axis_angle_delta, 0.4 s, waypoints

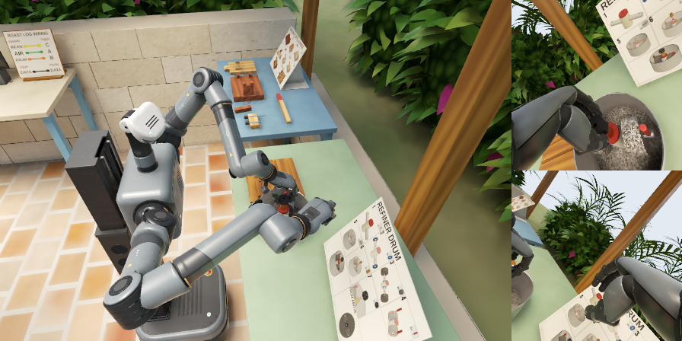R 568 -281 290, 41 29 -87, 71 50 50, 36, tips 17 20 123, 26 73 125, 6 73 125, -13 41 66. L 513 -61 142, -1 1 -100, -99 -16 1, 32, tips 17 -21 123, 25 -69 125, 6 -70 124, -13 -41 58. Base. Camera 325 -835 1011, 8 73 -67, 99 -13 -2

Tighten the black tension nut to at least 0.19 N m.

right position: 0.0 0.0 0.0; gripper: 3.6; thumb: 0.0 0.0 0.0; index: 0.0 0.0 0.0; middle: 0.0 0.0 0.0; ring: 0.0 0.0 0.0
left position: -0.2 0.1 0.0; rotation: -0.02 0.01 -1.00 45.6; gripper: 1.7; thumb: 0.1 -1.8 -0.4; index: -0.1 1.0 -0.2; middle: 0.0 0.8 -0.2; ring: 0.0 0.0 -0.1
base: 0.0 0.0 0.0
